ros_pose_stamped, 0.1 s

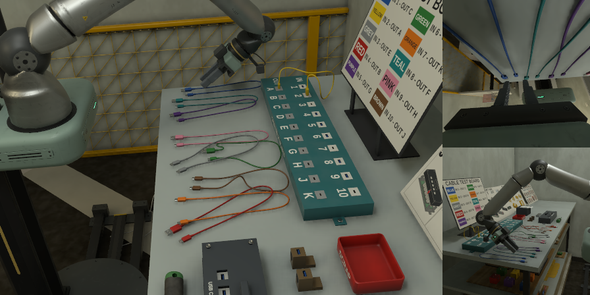R 447 242 46, -77 -1 -64, 1 -100 0, 28. Camera 432 -1041 656, 3 83 -55, 100 -7 -5
pose: {position: {x: 0.4469, y: 0.2422, z: 0.0455}, orientation: {x: 0.906, y: 0.003, z: -0.423, w: 0.002}}
gripper: {position: 0.0277}

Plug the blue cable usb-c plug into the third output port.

pose: {position: {x: 0.4311, y: 0.2429, z: 0.0372}, orientation: {x: 0.898, y: 0.028, z: -0.440, w: 0.014}}
gripper: {position: 0.0242}
